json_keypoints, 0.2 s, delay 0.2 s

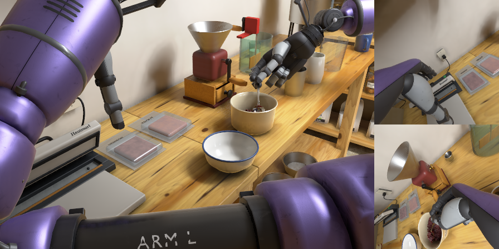R 628 -290 134, -1 95 -30, 73 -20 -65, 0, tips 27 71 216, 41 88 218, 11 88 218, -18 75 98, -39 73 89. L 736 333 248, 0 0 -100, -100 0 0, 168, tips 26 19 216, 37 -182 218, 7 -183 219, -22 -184 213, -49 -181 180. Camera 86 727 613, 57 -65 -50, -77 -64 -3
{"right": {"points": [629.0, -404.5, 170.9, 620.4, -288.1, 141.0, 635.1, -292.1, 128.0], "thumb": [26.6, 71.4, 216.3], "index": [41.1, 87.7, 217.6], "middle": [10.6, 88.4, 218.4], "ring": [-17.8, 75.1, 98.2], "little": [-38.5, 73.2, 88.9]}, "left": {"points": [736.3, 332.6, 368.3, 642.2, 332.7, 248.3, 830.2, 333.2, 248.2], "thumb": [26.5, 18.6, 216.2], "index": [36.8, -182.5, 218.3], "middle": [7.0, -183.0, 219.2], "ring": [-21.9, -183.9, 212.8], "little": [-49.0, -180.8, 180.0]}}

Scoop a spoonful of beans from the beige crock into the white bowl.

{"right": {"points": [635.6, -419.0, 156.3, 626.2, -299.6, 144.5, 639.9, -301.6, 130.0], "thumb": [24.8, 88.8, 210.1], "index": [39.1, 80.6, 214.7], "middle": [9.7, 76.9, 212.5], "ring": [-18.0, 74.9, 98.5], "little": [-37.6, 73.2, 88.8]}, "left": {"points": [736.5, 332.5, 368.2, 642.4, 332.6, 248.2, 830.4, 333.1, 248.1]}}
